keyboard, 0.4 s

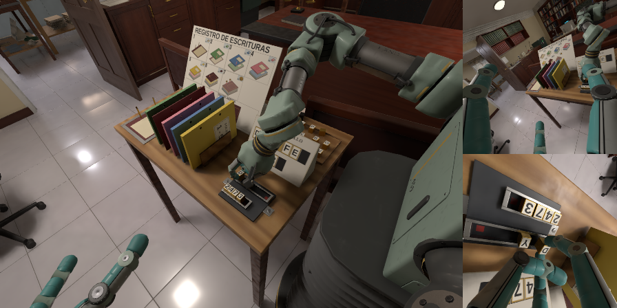R -10 520 396, -36 92 16, -59 -36 73, 27, tips 0 29 102, 16 8 148, -16 9 147. L -205 236 97, 6 7 100, 100 3 -7, 142, tips 0 82 147, 71 -41 147, -71 -41 147. Camera 1411, -6 73 68, 100 8 0

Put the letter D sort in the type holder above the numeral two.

R> a2 f5 w1 i3 l3 x15
